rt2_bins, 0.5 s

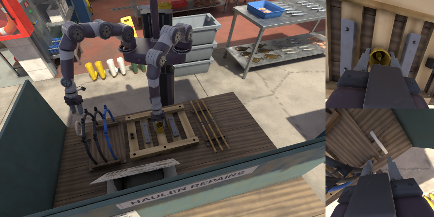R 476 -468 222, 26 -4 -97, -13 -99 0, 44. L 444 61 60, 33 12 -94, 34 -94 0, 53. Base. Camera 1114 207 1033, -65 -11 -75, -11 99 -5

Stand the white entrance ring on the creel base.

0 135 119 112 128 128 173 136 120 128 150 128 128 126 50 128 128 128
